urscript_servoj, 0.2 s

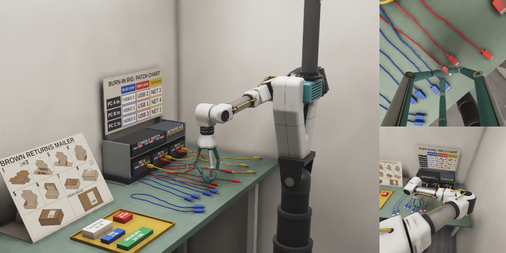R joints 73 51 -96 126 71 -82 -115, 436 -163 40, -4 0 -100, -98 -21 4, 20, tips 0 -11 200, 19 11 199, -14 8 199. Torso joints 417. Base. Camera -510 1583 781, 50 -83 -25, -86 -51 0
servoj([1.2686, 0.8854, -1.6729, 2.2042, 1.2426, -1.4287, -2.0055])
rq_move(226)
set_thumb([0.000, -0.011, 0.200])
set_index([0.019, 0.011, 0.199])
set_middle([-0.014, 0.008, 0.199])
set_torso([0.417])
set_base([0.000, 0.000, 0.0000])

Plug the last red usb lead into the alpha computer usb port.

servoj([1.2376, 0.8798, -1.6897, 2.1692, 1.2029, -1.3983, -2.0241])
rq_move(227)
set_index([0.019, 0.011, 0.200])
set_middle([-0.013, 0.008, 0.200])
